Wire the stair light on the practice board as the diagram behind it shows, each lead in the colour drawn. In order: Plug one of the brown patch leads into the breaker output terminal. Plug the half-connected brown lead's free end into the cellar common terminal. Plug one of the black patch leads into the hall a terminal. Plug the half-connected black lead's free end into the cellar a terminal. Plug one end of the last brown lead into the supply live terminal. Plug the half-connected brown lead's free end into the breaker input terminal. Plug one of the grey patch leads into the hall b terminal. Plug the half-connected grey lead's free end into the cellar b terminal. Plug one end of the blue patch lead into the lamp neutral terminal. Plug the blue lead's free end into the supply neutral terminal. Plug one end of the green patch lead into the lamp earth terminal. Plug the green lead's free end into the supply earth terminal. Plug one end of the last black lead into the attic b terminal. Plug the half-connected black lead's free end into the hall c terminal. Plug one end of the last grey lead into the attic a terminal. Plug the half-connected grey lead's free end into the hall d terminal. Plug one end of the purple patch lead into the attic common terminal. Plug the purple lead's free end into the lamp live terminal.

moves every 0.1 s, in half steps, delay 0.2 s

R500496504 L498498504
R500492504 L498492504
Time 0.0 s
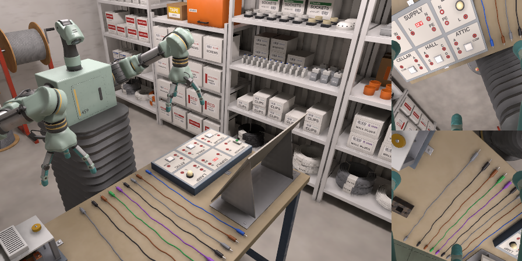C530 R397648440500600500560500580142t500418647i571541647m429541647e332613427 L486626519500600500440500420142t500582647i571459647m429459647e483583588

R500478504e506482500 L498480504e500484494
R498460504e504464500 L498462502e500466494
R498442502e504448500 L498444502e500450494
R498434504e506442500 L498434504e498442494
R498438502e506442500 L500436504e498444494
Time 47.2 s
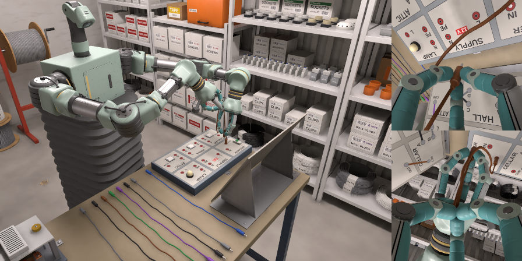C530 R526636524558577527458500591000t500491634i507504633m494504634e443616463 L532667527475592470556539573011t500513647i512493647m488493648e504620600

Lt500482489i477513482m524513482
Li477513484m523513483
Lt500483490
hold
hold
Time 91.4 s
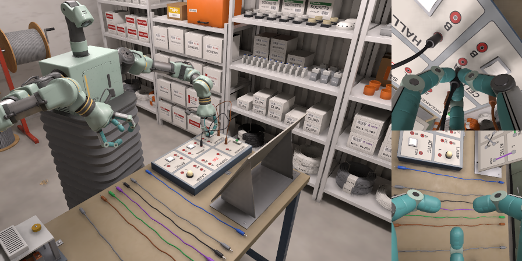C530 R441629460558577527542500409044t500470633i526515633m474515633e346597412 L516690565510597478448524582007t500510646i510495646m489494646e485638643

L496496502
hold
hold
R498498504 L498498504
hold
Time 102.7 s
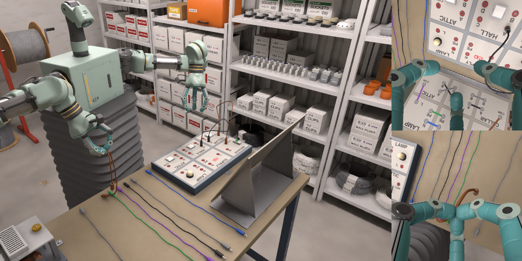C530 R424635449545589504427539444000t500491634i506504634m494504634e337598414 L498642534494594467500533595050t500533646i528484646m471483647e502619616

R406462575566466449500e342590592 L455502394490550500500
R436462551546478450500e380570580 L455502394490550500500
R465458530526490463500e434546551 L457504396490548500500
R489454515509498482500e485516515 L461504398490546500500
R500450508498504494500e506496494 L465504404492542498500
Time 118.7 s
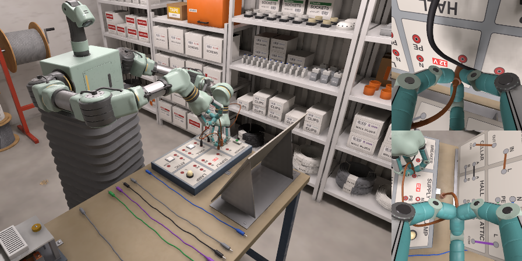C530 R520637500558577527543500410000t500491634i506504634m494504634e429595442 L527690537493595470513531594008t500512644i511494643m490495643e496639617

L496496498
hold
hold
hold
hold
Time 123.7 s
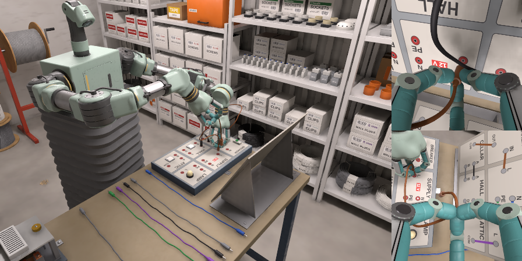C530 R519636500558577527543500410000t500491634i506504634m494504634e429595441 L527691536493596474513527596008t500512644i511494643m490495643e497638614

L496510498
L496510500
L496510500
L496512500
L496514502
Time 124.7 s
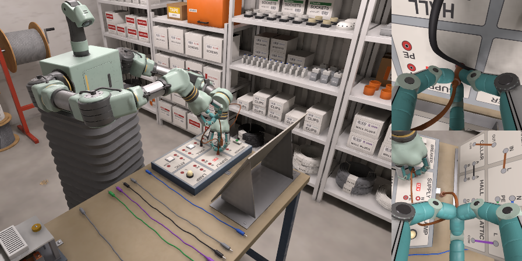C530 R519636500558577527543500410000t500491634i506504634m494504634e429595441 L526696536494597478513523597007t500512644i510494643m490495643e497639612

L494526504
L494520504
L492520504
hold
hold
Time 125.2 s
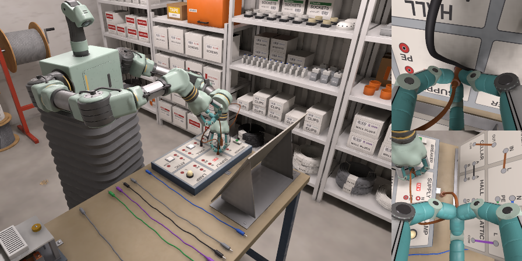C530 R519636500558577527543500410000t500491634i506504634m494504634e429595441 L526697536494597478513523596007t500511643i510493643m490494643e497640612

L494516502t500489494i484510490m517510489
L494510502t500499498i494504496m506504496
L494498502t500511502i508496502m492495502
L496486504t500517504i514493504m486492504
L498464506t500516504i515492504m485491503
L502444510t500508502i509495502m491495502
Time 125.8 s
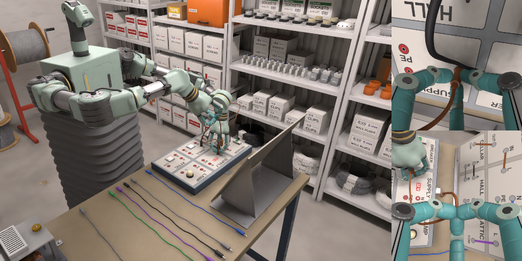C530 R520637500558577527543500410000t500491634i506504634m494504634e429595441 L526698536493597479513522597016t500517644i513492643m487492644e497640612

L509428520t500502500
L517418525i501500500
L530408531500502500500i499500500
L537402528498506500500
L537400510494514502500
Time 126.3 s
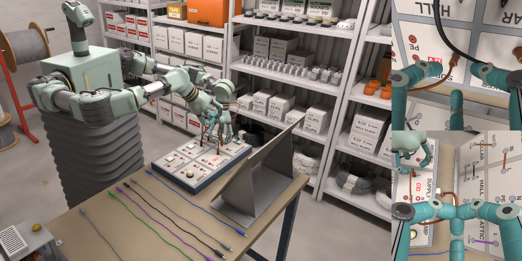C530 R519636500558577527543500410000t500491634i506504634m494504634e429595441 L529684540494597478513522597041t500528646i525486647m475486647e499634615

L529402485490522502500
L520406459488530503500
L515408441486534503500
L513410433484538505500
L511412431482540505500
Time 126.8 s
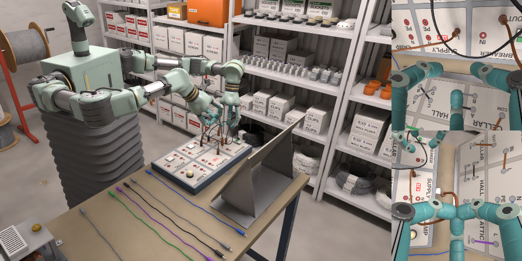C530 R520636500558577527543500410000t500491634i506504634m494504634e429595441 L536663539488596474527529592040t500528646i524486647m475486647e502620612

L509416433482538505500
L503424434482536503500
L489448432486528503500
L473476433490520500500
L467500446496510500500
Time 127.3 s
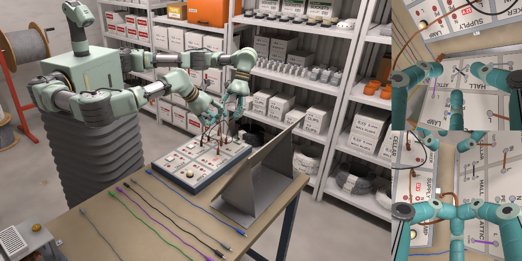C530 R520636500558577527543500410000t500491634i506504634m494504634e429595441 L539644523476591466550542576040t500528646i524486647m475486647e504607594

L468510462
L479508479
L488504493
hold
R496498500
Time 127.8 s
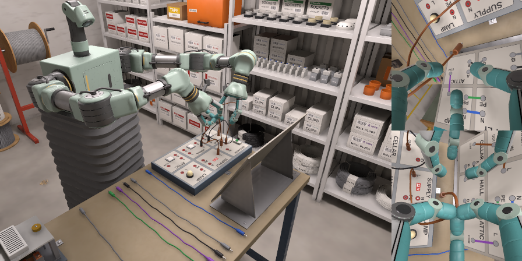C530 R519636500558577527543500410000t500491634i506504634m494504634e429595441 L534644513473590466555544571040t500528646i524486647m475486647e504606586

hold
hold
hold
hold
L494500502
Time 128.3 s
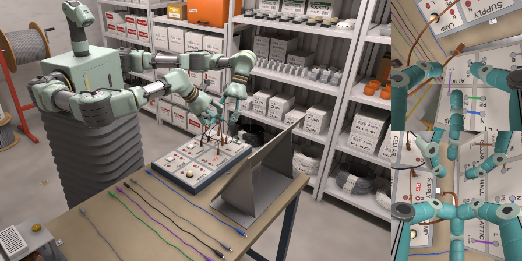C530 R519636500558577527543500410000t500491634i506504634m494504634e429595441 L534644513473590466555544571040t500528646i524486647m475486647e504607586

hold
hold
hold
hold
hold
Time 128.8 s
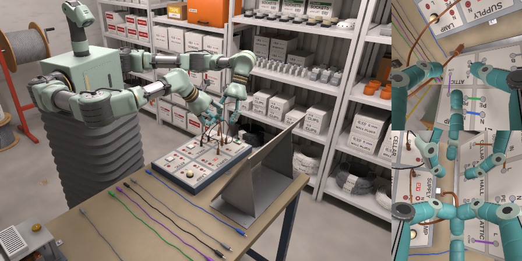C530 R519637500558577527543500410000t500491634i506504634m494504634e429595441 L534645513473590466555544571040t500528646i524486647m475486647e504607586

hold
hold
hold
L490512494t500495500i496503500m505503500
L485528489
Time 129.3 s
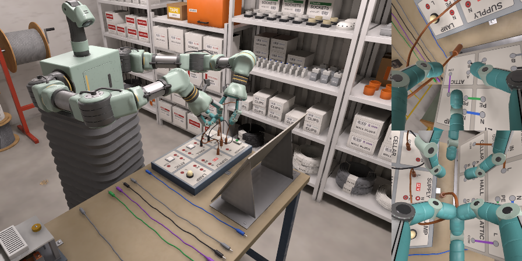C530 R519637500558577527543500410000t500491634i506504634m494504634e429595441 L534645513473590466555544571040t500528646i524486647m475486647e504607586

L477550481t500495500i496503500m505503500
L475562477t500498499i497502499m504502498
L471572475t500491497i489507495m512507495
L473572475t500497499i496503498m505503498
L475560479t500492497i489506495m511506495
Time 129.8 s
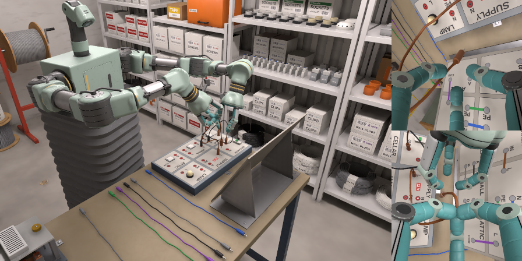C530 R519636500558577527543500410000t500491634i506504634m494504634e429595441 L530654510473590466555544571027t500522646i519489646m482489646e504612586

L481542485t500504502i505497503m494497503
L488520491
L492508496
hold
L496498502502500500500
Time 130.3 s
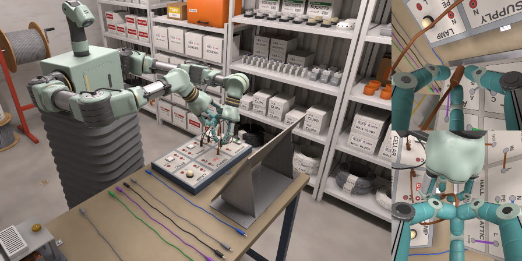C530 R519637500558577527543500410000t500491634i506504634m494504634e429595441 L527666506473590466555544571023t500520646i517490646m483491646e503621585

hold
hold
L496496500
hold
hold
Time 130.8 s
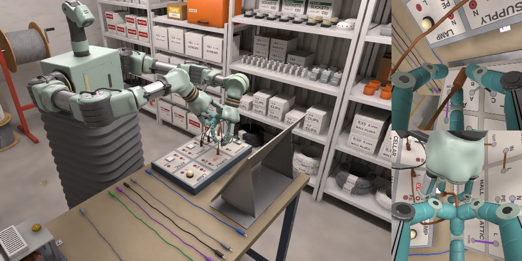C530 R519636500558577527543500410000t500491634i506504634m494504634e429595441 L527666506473590466555543572027t500521647i518490647m482490647e503621584

hold
hold
hold
hold
hold
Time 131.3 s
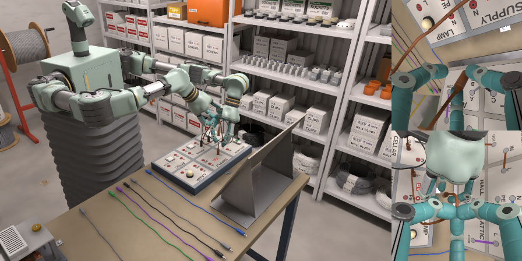C530 R519636500558577527543500410000t500491634i506504634m494504634e429595441 L526666506473590466555543572027t500521647i518490647m482490647e503621584

hold
hold
hold
hold
hold
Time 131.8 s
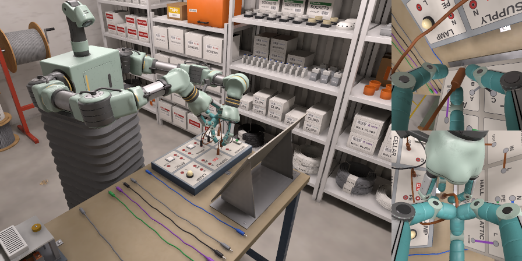C530 R519637500558577527543500410000t500491634i506504634m494504634e429595441 L526666506473590466555543572027t500521647i518490647m482490647e503621584

hold
hold
hold
hold
hold
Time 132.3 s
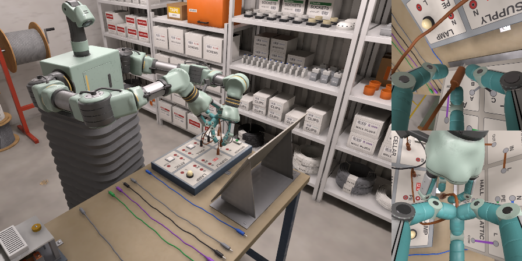C530 R519636500558577527543500410000t500491634i506504634m494504634e429595441 L526666506473590466555543572027t500521647i518490647m482490647e503621584

hold
hold
hold
hold
hold
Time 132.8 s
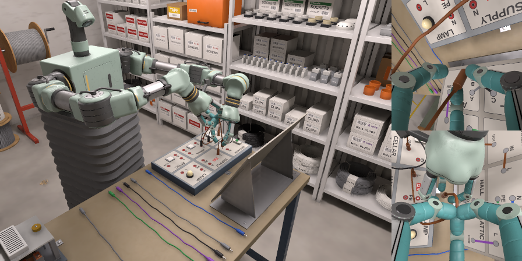C530 R519636500558577527543500410000t500491634i506504634m494504634e429595441 L526666506473590466555543572027t500521647i518490647m482490647e503621584

hold
hold
hold
hold
hold
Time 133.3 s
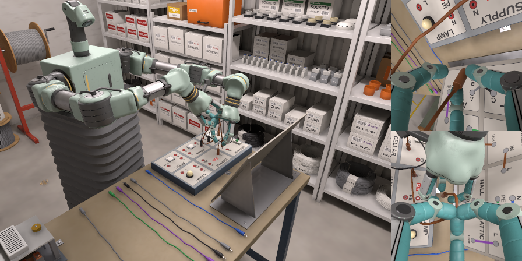C530 R519636500558577527543500410000t500491634i506504634m494504634e429595441 L527666506473590466555543572027t500521647i518490647m482490647e503621584

hold
L496498494t500498500i498501500m503501500
L496500490t500495500i496502500m505502500
Lm505503500
L496498496t500495500i496502500m505503500
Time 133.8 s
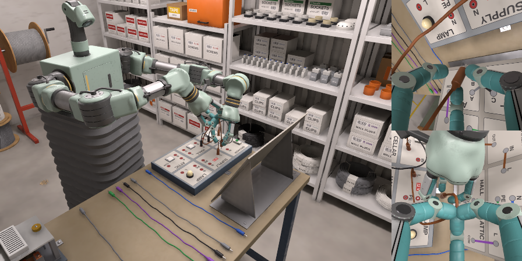C530 R519636500558577527543500410000t500491634i506504634m494504634e429595441 L526666506473590466555543572025t500520647i518490647m483490647e503621584

Lt500495500i496503500m505503500
Lt500495500i496503500m505503500
Lt500495500i495503500m505503500
Lt500497498i495503497m505503497
Lt500489494i485508491m515509490
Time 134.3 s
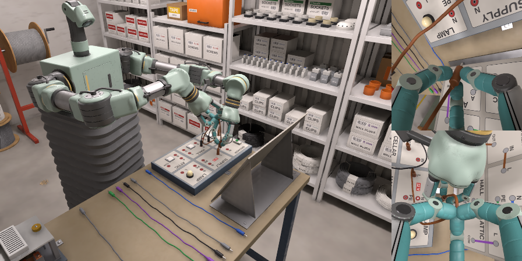C530 R519637500558577527543500410000t500491634i506504634m494504634e429595441 L526666505473590466555543572011t500513647i513493647m489494648e502621583

Lt500482489i477513483m523513482
Lt500481488i476513482m524514481
Lm524513482
Lt500482489m523513483
hold
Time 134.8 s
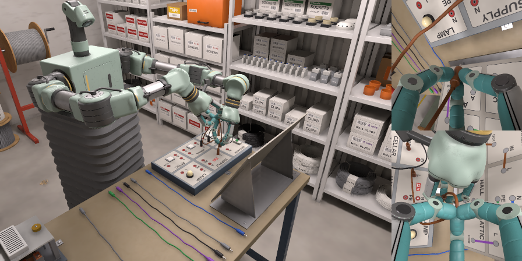C530 R519637500558577527543500410000t500491634i506504634m494504634e429595441 L526666505473590466555543572007t500511646i511494646m491495646e502621583

hold
Rt500505495i493496493m507495493
Rt500495498i504502497m496502497
Rt500483500i515509499m484509498
Rt500480500i520511500m480511499
Rm484509501
hold
Ri503502500
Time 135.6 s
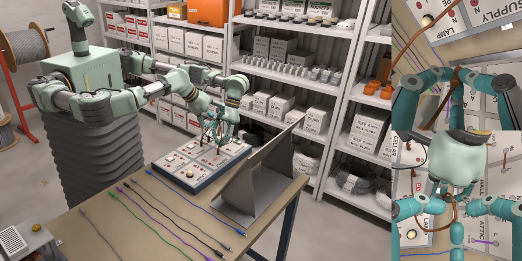C530 R519636500558577527543500410033t500474633i521512632m479512632e429595441 L526666505473590466555543572007t500511645i511494646m491495646e502621583

hold
R494494498 L496496502500502498500
R488488497 L496496506
R474476491500502502500 L503496524502508498500
R455462482502504504500 L510496548504514496500
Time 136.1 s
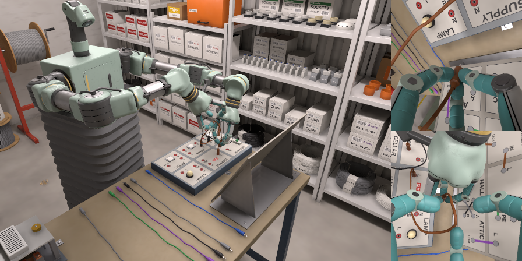C530 R519636499558577527543500410044t500470633i526515633m474515633e428595441 L526666505473590467555543571007t500511645i511494646m491495646e502621583

R435472473504510510500 L520496577506524492500
R418504464507520520500 L527496601508532490500e504482546
R406544461509530530500 L532498615508536490500
R402574459512538535500 L534500618509538490500
R398592459512544539500 L532512613509538490500
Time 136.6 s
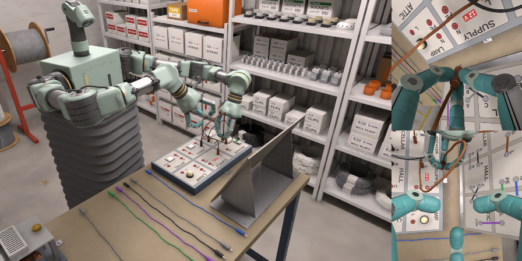C530 R507634494554580525535506406044t500470633i526515633m474515633e422591435 L531666520473593474568537563007t500511645i511494646m491495646e504618590

R398598459510546540500 L527532601509538488500
R398598457508548540500 L520556579509536490500
R398598459506548538500 L513578557508530490500
R400600459504548536500 L508586534506520494500i476513483m524512483
R402602461500550536500 L503582518504510496500
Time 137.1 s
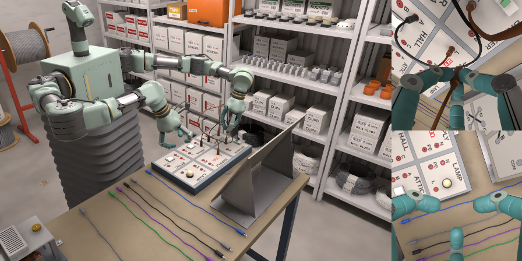C530 R484655484536592517497519402044t500470633i526515633m474515633e412597427 L538673543475596488586527542007t500511645i511494646m491495646e504615602

R412608464498550534500 L498566506502504498500
R427618472496552532500 L496548500m524514482
R441624477495550530500 L496528498
R453626482493548528500
R463608488493542524500
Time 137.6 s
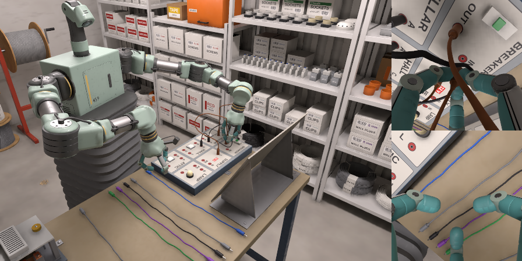C530 R464681476514599506454512412044t500470633i526515633m474515633e407608422 L539689546477597492590525537007t500511645i511494646m491495646e503623602

R476578491493530516500
R486544497496518510500
R492518498498508504500 L496496502
hold
hold
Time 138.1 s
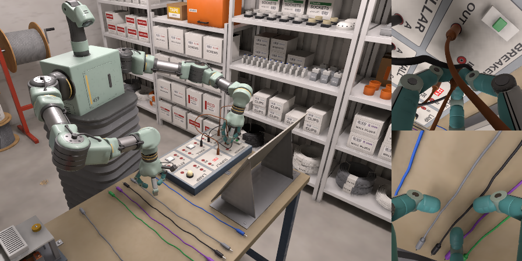C530 R457700473500600501432500427044t500470633i526515633m474515633e409620425 L539690546477597492590524537007t500511645i511494646m491495646e503624601

hold
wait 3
R500498502
hold
hold
hold
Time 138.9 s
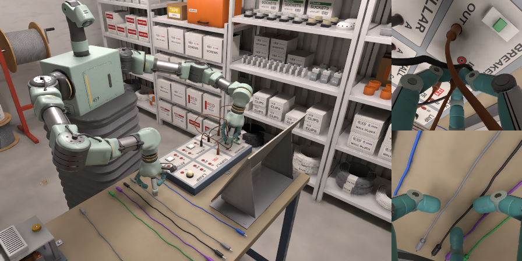C530 R457701473500600500432500427044t500470633i526515633m474515633e410621425 L539690546477597492590524537007t500511645i511494646m491495646e503624601

hold
L496500500
L496504498
L496510498
L496510498
L496510498
L496510498
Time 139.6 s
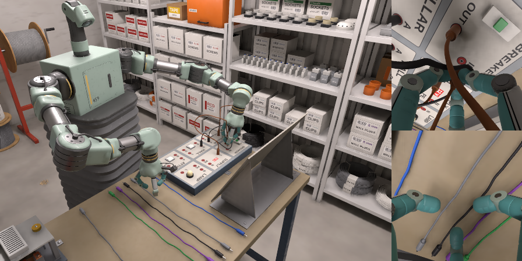C530 R457701473500600500432500427044t500470633i526515633m474515633e410621425 L539691546477597492590524537007t500511645i511494646m491495646e503625601

L496510498
L496510500
L496510500
L496512500
L496514500
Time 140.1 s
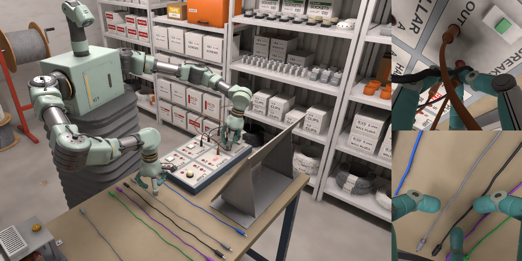C530 R457701473500600500432500427044t500470633i526515633m474515633e410621425 L539694545477597492590524537007t500511645i511494646m491495646e502627600

L496516502
L494516502
L494518502
L494520502
L494522502
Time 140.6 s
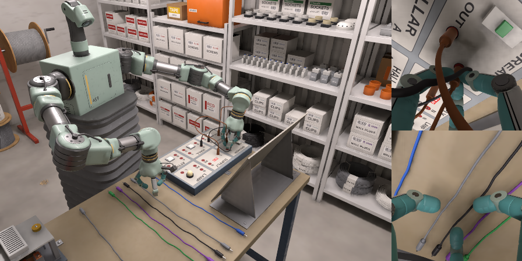C530 R457701473500600500432500427044t500470633i526515633m474515633e410621426 L539696546477597491590524537007t500511645i511494646m491495646e502628600

L494522502
L492524504
hold
hold
L494518502i477514484m523514483
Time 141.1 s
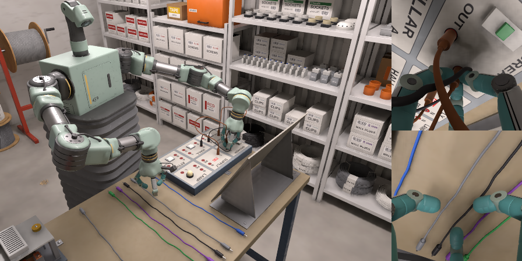C530 R457700473500600500432500427044t500470633i526515633m474515633e410621426 L539698546478597491590524537006t500510645i511493645m491494646e502629599

L494512502t500489494i482511489m517510488
L494500504t500501499i495503496m503502496
L496484504t500510502i506497501m492496501
L502464506t500512502i508496501m490495501
L508440506t500511502i509495502m490494502
